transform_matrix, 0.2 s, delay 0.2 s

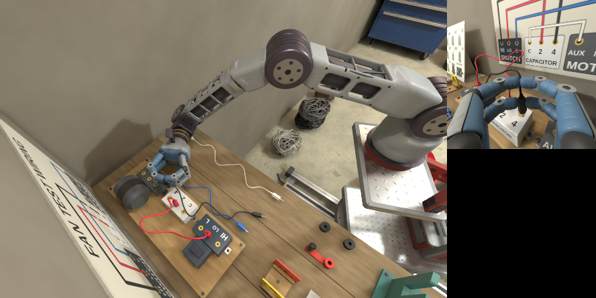R 965 327 118, -10 99 -2, 99 10 1, 0, tips 18 -8 131, 18 5 131, -18 13 129, -18 -12 129. Base. Camera 711 554 655, 18 -57 -80, -97 -24 -5
matrix: -0.013 0.995 -0.102 0.965 0.022 0.102 0.995 0.327 1.000 0.011 -0.023 0.118; gripper: 0.000; thumb: 0.018 -0.008 0.131; index: 0.018 0.005 0.131; middle: -0.018 0.013 0.129; ring: -0.018 -0.012 0.129
base: 0.000 0.000 0.000

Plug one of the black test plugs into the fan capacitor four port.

matrix: 0.034 0.994 -0.100 0.963 -0.032 0.101 0.994 0.348 0.999 -0.031 0.035 0.112; gripper: 0.001; thumb: 0.018 -0.001 0.126; index: 0.018 -0.007 0.123; middle: -0.018 0.003 0.125; ring: -0.018 -0.003 0.124
